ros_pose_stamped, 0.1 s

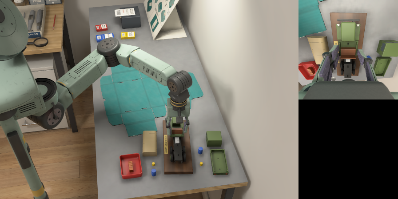R 682 -210 81, 0 0 -100, 88 -47 0, 54. Base. Camera 145 -1025 1183, 33 64 -69, 88 -47 -2
pose: {position: {x: 0.6816, y: -0.2104, z: 0.0806}, orientation: {x: 0.857, y: 0.516, z: -0.001, w: 0.001}}
gripper: {position: 0.0537}
base: {forward: 0.0000, left: 0.0000, turn_left: 0.000}

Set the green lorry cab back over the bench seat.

pose: {position: {x: 0.6816, y: -0.2104, z: 0.0896}, orientation: {x: 0.857, y: 0.515, z: -0.001, w: 0.001}}
base: {forward: -0.0001, left: 0.0000, turn_left: 0.000}
